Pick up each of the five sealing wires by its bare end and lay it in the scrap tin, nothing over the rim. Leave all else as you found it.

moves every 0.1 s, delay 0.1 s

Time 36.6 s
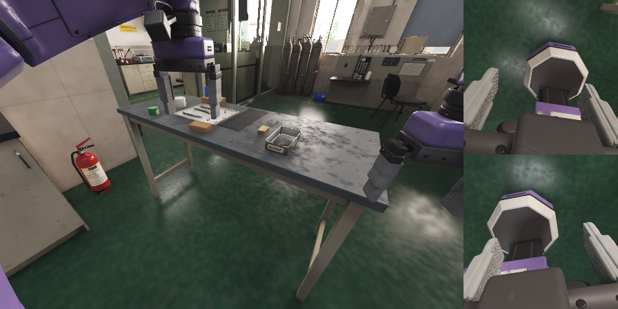C532 R568551292500600500596500472094e600522219 L479531335500600500596500472094e438512271

hold
R500498500 L500498500
R500494500e500494500 L500494500e500494500
R500488500e500488500 L500488500e500488500
R500482500e501481500 L500482500e499480500
R500476500e500477500 L500476499e500476500
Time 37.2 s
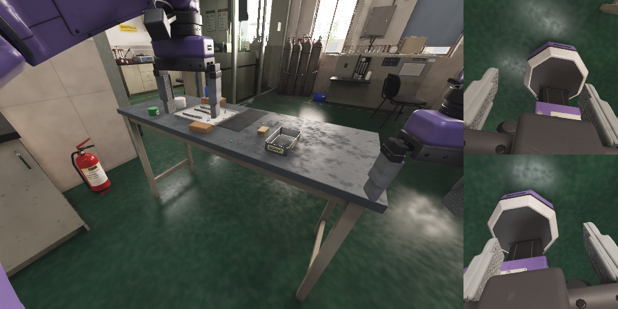C532 R568551292500600500596500472094e600521219 L479531335500600500596500472094e439512271

R500471500e498473500 L500470500e502475501
R500469500e497472500 L500468500e504474501
R500471500e498473500 L500471500e502474501
R500473500e499474500 L500474500e500474500
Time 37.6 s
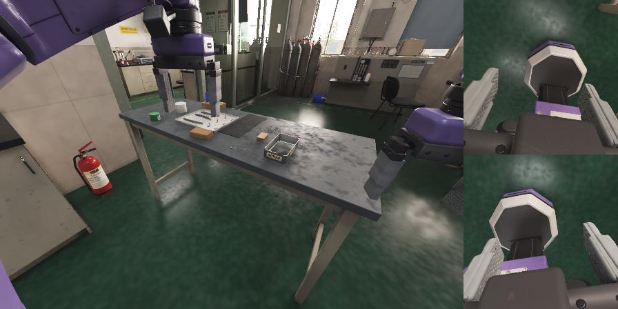C532 R568550292500600500596500472094e599521219 L479530335500600500596500472094e439512272

R500474500e500474500 L500475500e500474500
R500474500e500474500 L500474500e500474500
R500473499e500474500 L500473500e500474500
R500473499e500474500 L500473500e500474500
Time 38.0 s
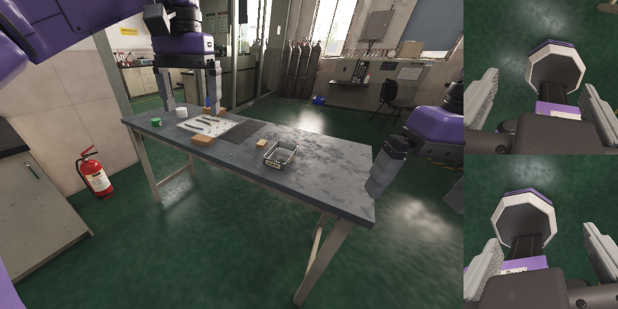C532 R568550292500600500596500472094e599521219 L479530335500600500596500472094e440512272

R500473500e500474500 L500473500e500474500
R500474500e500474500 L500473500e500474500
R500474500e500474500 L500474500e500474500
R500475500e500474500 L500475500e500474500
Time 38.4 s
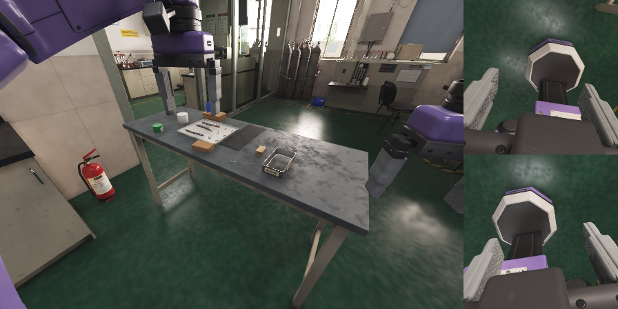C532 R568550292500600500596500472094e599521219 L479529335500600500596500472094e440512272

R500474500e500474500 L500475500e500474500
R500475500e500474500 L500474500e500474500
R500474500e500474500 L500474500e500474500
R500475500e500474500 L500475500e499474500
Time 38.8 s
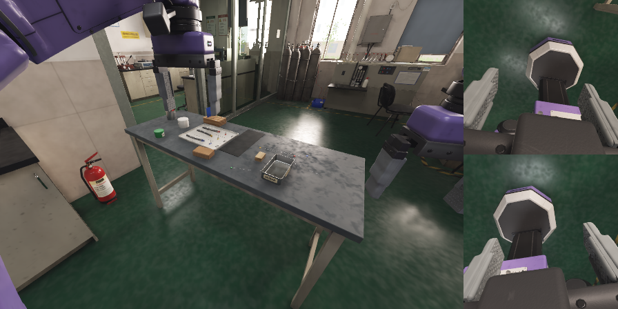C532 R568550292500600500596500472094e599521219 L479529335500600500596500472094e440512272

R500476500e501475500 L500476500e498474499
R500480500e503476500 L500479500e496474498
R500485500e504482500 L499485500e496479498
R500492500 L499492500e497487498
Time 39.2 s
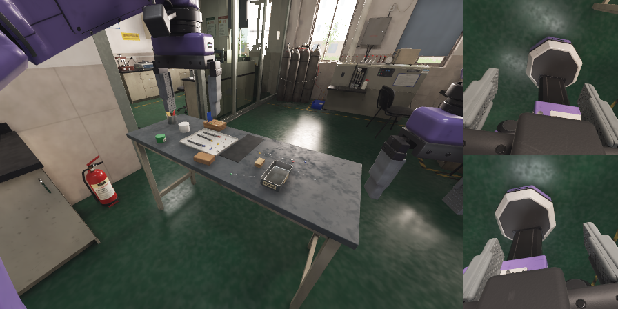C532 R568550292500600500596500472094e600521219 L480530335500600500596500472094e439512272

L500497499
hold
R500499500
L500499500
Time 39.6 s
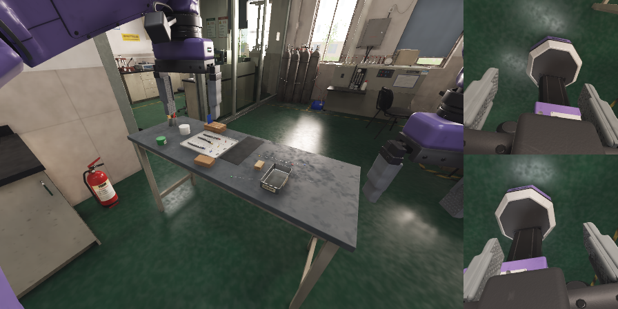C532 R568552292500600500596500472094e600522219 L479531335500600500596500472094e438512271

hold
hold
B505500494
B515500482
B529499466
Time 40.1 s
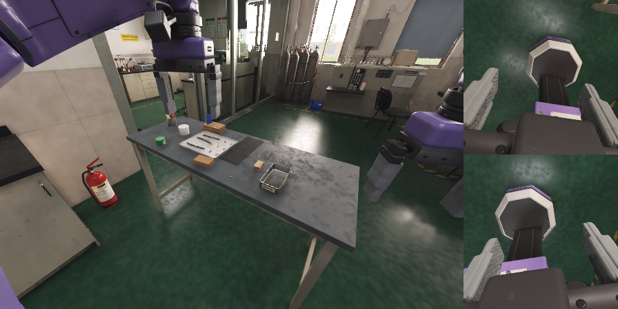C532 R568551292500600500596500472094e601522219 L479531335500600500596500472094e438512271

L504502505 B541498451
R504502504 B551497440
B558497432
B563496427
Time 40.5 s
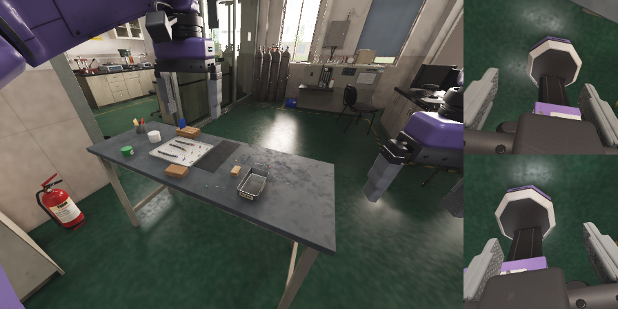C532 R568552292500600500596500472094e600522218 L480531335500600500596500472094e437512267

L501499499 B565496424
B563496426
B558496432
B551497440
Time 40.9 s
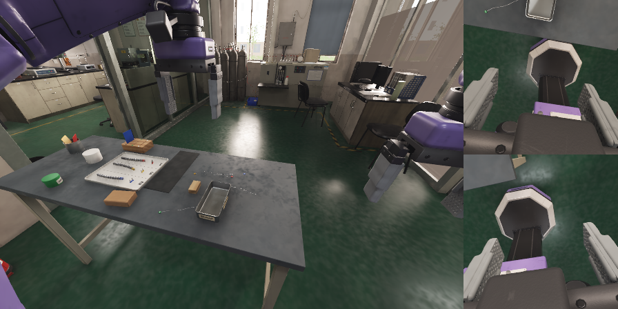C533 R568552292500600500596500472094e599522217 L480531335500600500596500472094e437512266

B542498452
B530499466
L497499497 B516499481
R497498497
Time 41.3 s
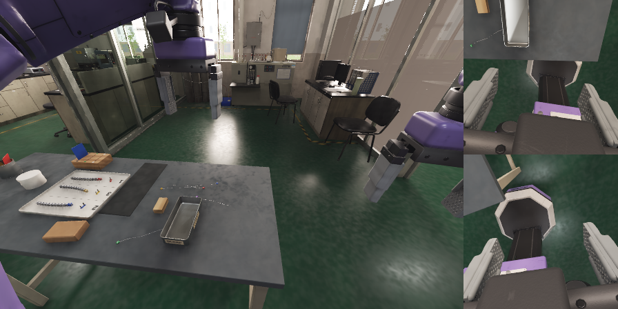C533 R568552292500600500596500472094e599522217 L480531335500600500596500472094e438512269

R497498497 L496498495
hold
hold
hold
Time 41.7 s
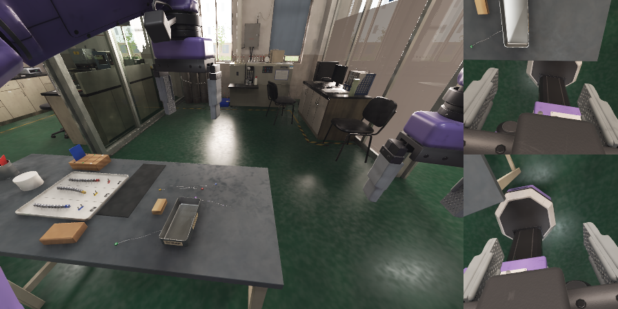C532 R568551292500600500596500472094e601522219 L479531335500600500596500472094e439512272

hold
hold
L499499499
hold
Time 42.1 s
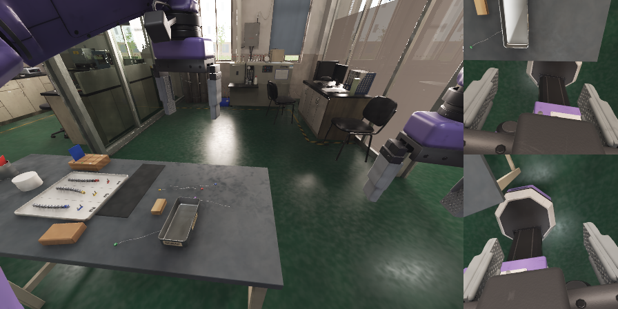C532 R568551292500600500596500472094e600522219 L479531335500600500596500472094e438512271

hold
L503514505500507500493
L505529508500514500486
L508542511500521500500
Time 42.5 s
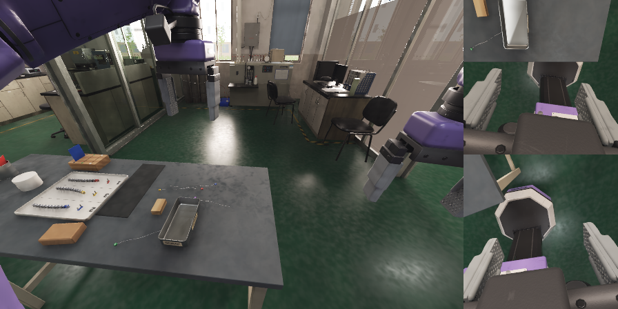C532 R568551292500600500596500472094e600522219 L480533336500600500595500468080e438512271

L508545513500523500493
L509546514500524500500
L509547513500524499493e484510520
L509547513500523499500e484512522
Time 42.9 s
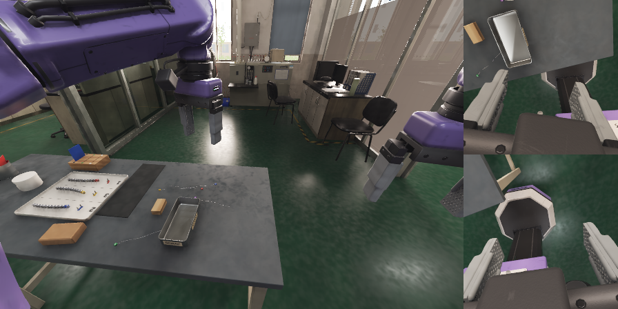C532 R568551292500600500596500472094e600522218 L483549340499600500582500443066e433514276

L509547513501523499492
L509547513501523500500
L509547513500524500493
L509547513500524500500
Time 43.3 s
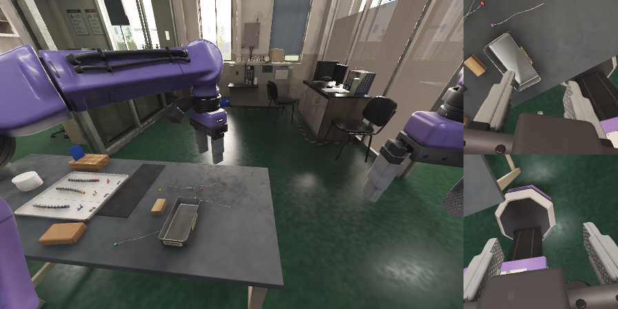C532 R568552292500600500596500472094e600522218 L486566345500600500563500422051e429518284

L509547514500523500493
L508547514501523499500e495520525
L508547513500523499493e496521526
L508547513500523499500e497522526
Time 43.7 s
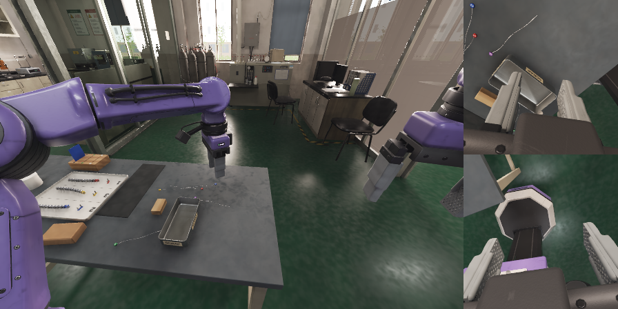C532 R568551292500600500596500472094e600521219 L489583350500600500538500407037e428524292

L509547513500523500493e501522525
L509548513501523500500
L509549513501523500500
L508551513501523500500
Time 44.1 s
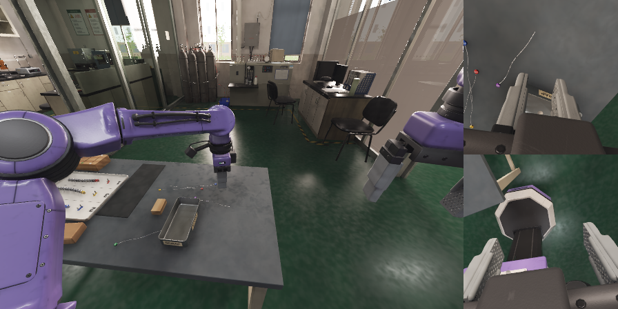C532 R568552292500600500596500472094e600522219 L493600354500600500510500400030e428532301

L508551513500522500500
L507549511500519499500
L506544509500516499500e504525517
L503537506501511500500e502521513
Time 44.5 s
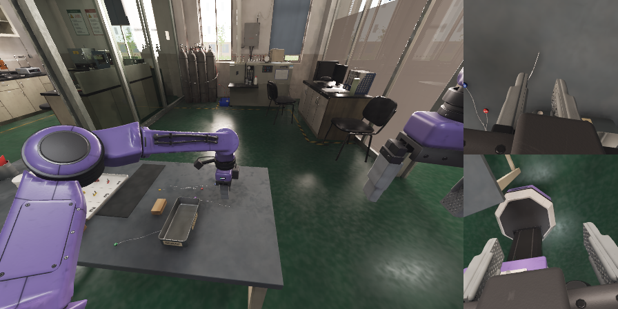C532 R568552292500600500596500472094e600522218 L495618359500600499484499401030e431541309

L502530504501506500500
L501518502
L500509501500501500500
hold
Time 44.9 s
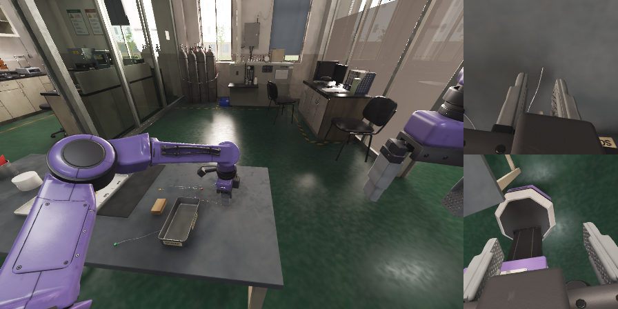C532 R568551292500600500596500472094e600521218 L496627360500600500476500403030e432547313

hold
hold
L500501500500500500481
L499503500
L498505500
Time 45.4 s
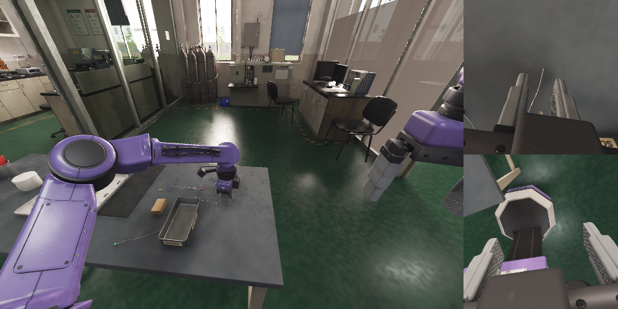C532 R568551292500600500596500472094e600521219 L496628360500600500476500403013e432547313

L498506500
L498507500500501500500
L498507499
L498507499
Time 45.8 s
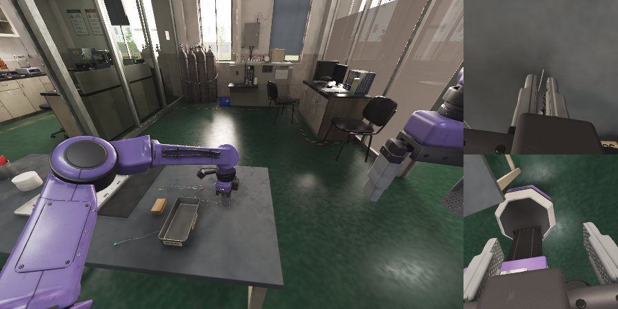C532 R568551292500600500596500472094e600521219 L496630360500600500475500403011e432548313

L498506500
L499506500
L499507500
L500507500
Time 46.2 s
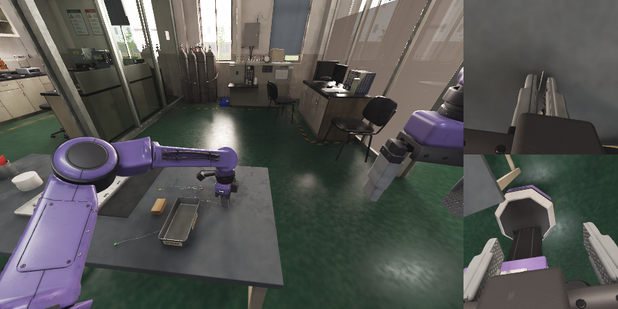C532 R568551292500600500596500472094e600521219 L495632360500600500475500403011e431549314

L500507500
L500507500
L500507500
L500500500 B500500500
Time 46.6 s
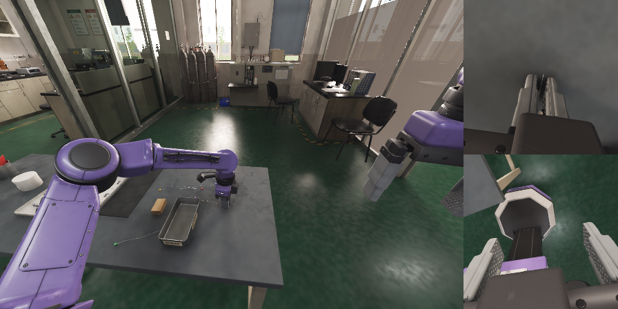C532 R568551292500600500596500472094e600521219 L495634360500600500475500403011e432549314

hold
hold
hold
hold
hold
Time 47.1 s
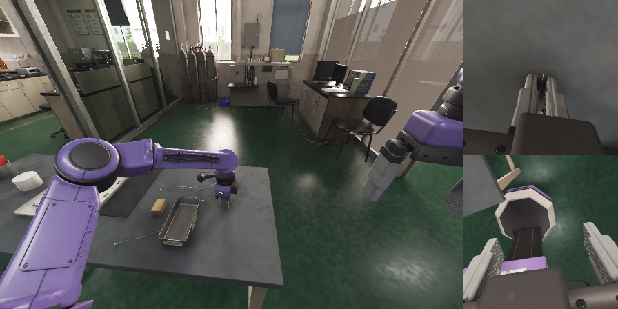C532 R568551292500600500596500472094e600521219 L495634360500600500475500403011e432549314

L500500500500500500497
hold
L500500500500500500497
hold
L500496500
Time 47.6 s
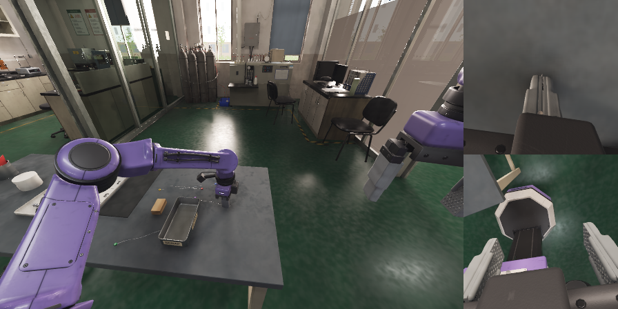C532 R568551292500600500596500472094e600521219 L495634360500600500475500403000e432549314

L499486500500501500500
L499472500500500500500
L498457499501499500500
L496451498500495500500
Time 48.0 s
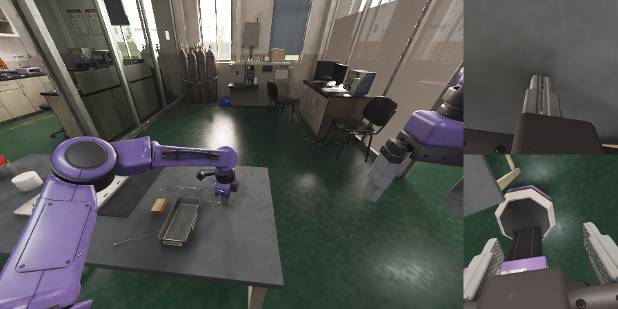C532 R568551292500600500596500472094e600521218 L495630360500600500474500403000e431547313

L491458498500488500500e491483487
L486472498499482500500
L483486498499478500500
L482493498500477500500
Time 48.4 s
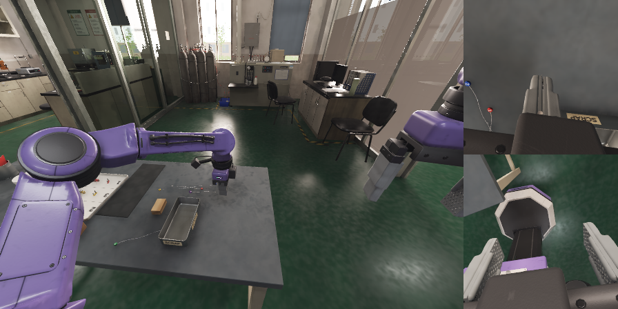C532 R568551292500600500596500472094e600521219 L492615360500600500486500401000e428541309

L483497497500477500500
L483500497500477500500
L483501497499477500500
L482502497499477500500
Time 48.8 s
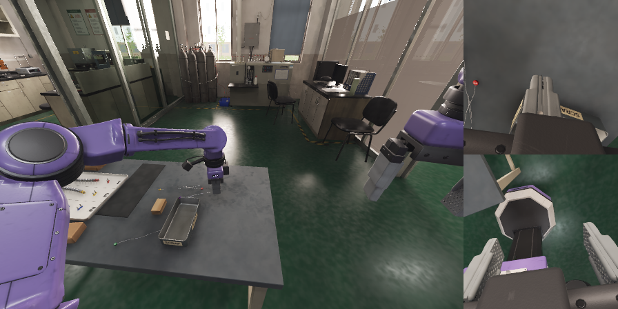C532 R568551292500600500596500472094e600521219 L486613359501600500514500401000e425537305

L482501498500477500500
L482502497500477500500e491494492
L483501497500477500500e491495493
L483502497500477501500e492495493
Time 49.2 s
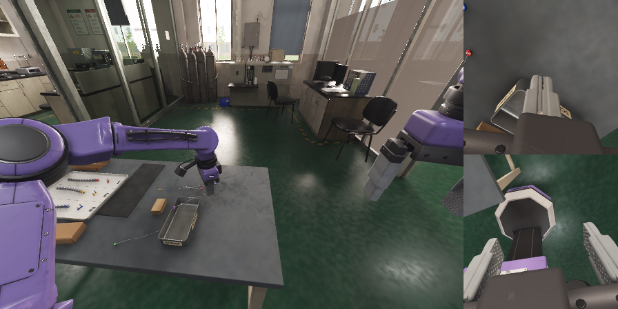C532 R568551292500600500596500472094e600521219 L480614358501600500542500409000e422535302

L483501498500477501500
L483502497500477500500
L483501497499477500500
L482501497499477500500
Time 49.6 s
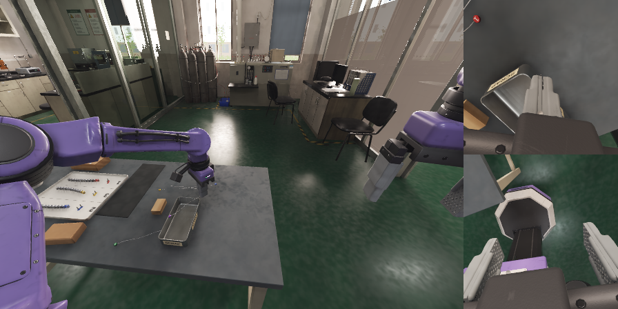C532 R568551292500600500596500472094e600521219 L474615357500600501566500425000e419533299

L482501497500477500500
L483502497500477500500
L483502497500477500500
L483502497500478500500
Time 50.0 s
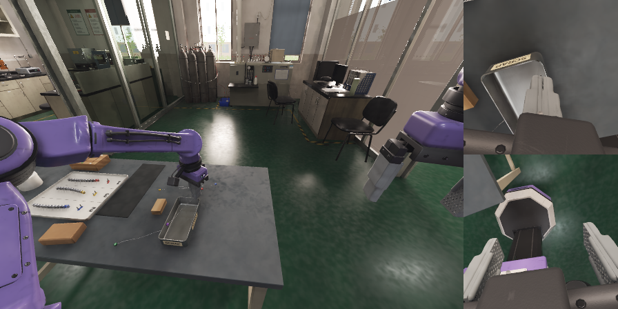C532 R568551292500600500596500472094e600521219 L467615356501600500584500446000e417530295

L483501498500477500500e496495491
L484501498499480500500e496496493
L490500499499486500500e497498496
hold
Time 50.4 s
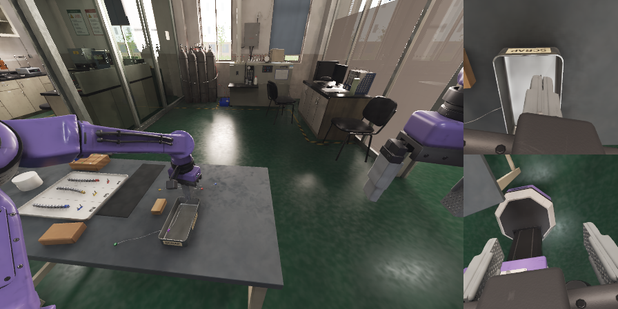C532 R568551292500600500596500472094e600521219 L462616356501600500596499471000e416528293

hold
L500500500
hold
hold
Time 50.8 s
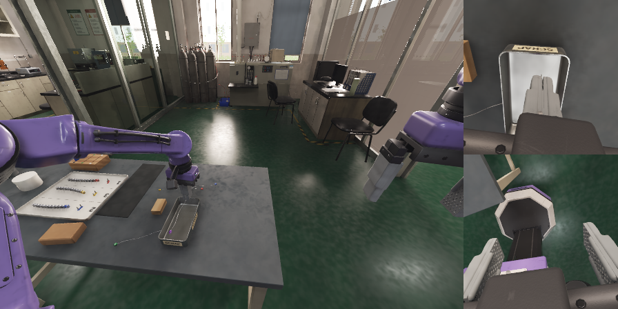C532 R568551292500600500596500472094e600521219 L460616355501600500597499477000e416528292

hold
hold
hold
hold
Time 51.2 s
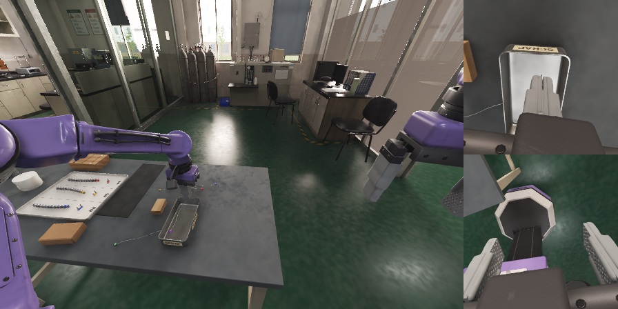C532 R568551292500600500596500472094e600522219 L460616355501600500597499476000e416528292

hold
hold
hold
hold
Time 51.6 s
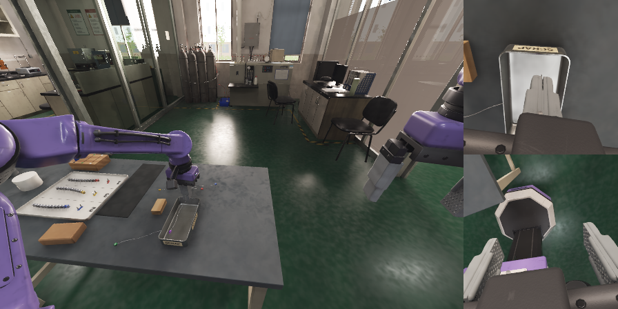C532 R568551292500600500596500472094e600522219 L460616355501600500597499476000e416528292

hold
L501511500501499500500
L502523501
L501533501500499501500
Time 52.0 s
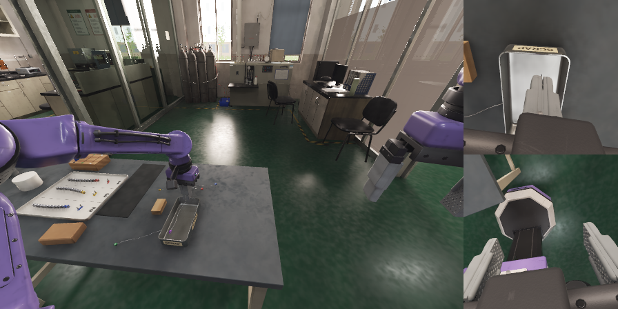C532 R568551292500600500596500472094e600521219 L460617356501600500597499477000e416528292

L501534501
L500531500500499500500
L500525500500500500514
L500516500
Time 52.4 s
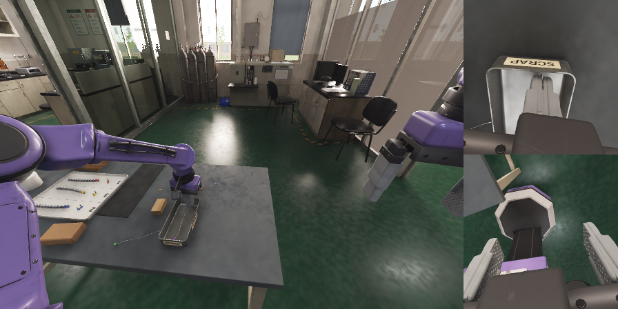C532 R568551292500600500596500472094e600521218 L461628356500600500597500478000e418531297

L500507500500500500500
hold
hold
hold
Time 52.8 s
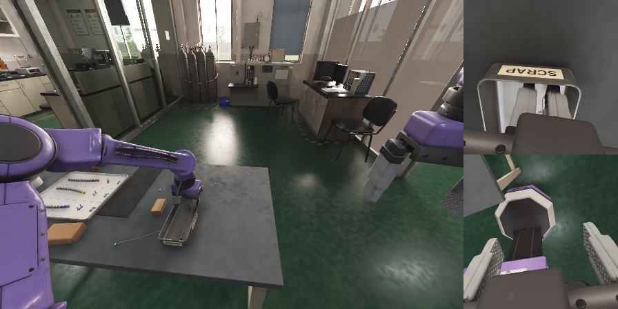C532 R568551292500600500596500472094e600521218 L461632356500600500597500478014e419532298

hold
L500500500
hold
hold
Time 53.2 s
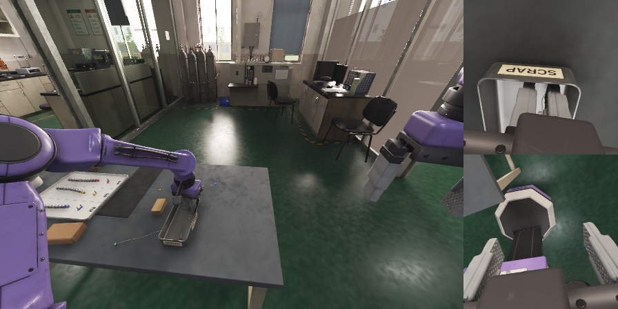C532 R568551292500600500596500472094e600521219 L461632356500600500598500478014e419532299

hold
L498486497500503500500e491498493
L495474495500507500500
L490468490501513500500
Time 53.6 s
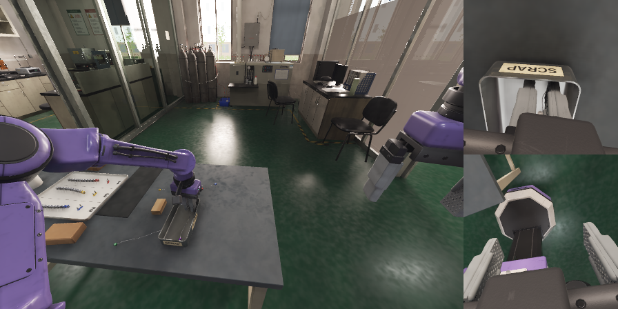C532 R568551292500600500596500472094e600521218 L460630355500600500597500476014e418532298

L486474485500518500500
L483482483500521500500
L483489483500522500516
L483493483500522500500
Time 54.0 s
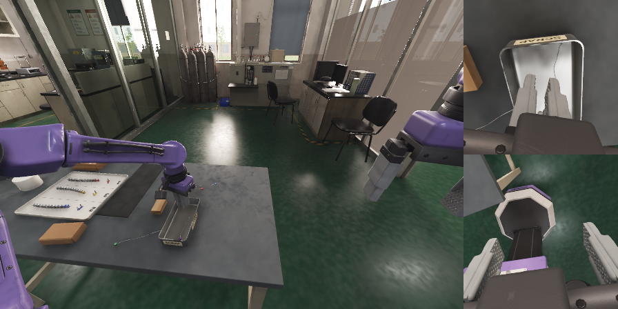C532 R568551292500600500596500472094e600521219 L456621351501600501590500456014e410530291

L483496482499522501500e473509485
L482498482499522501500
L482500482500522501500
L483500483500522500500
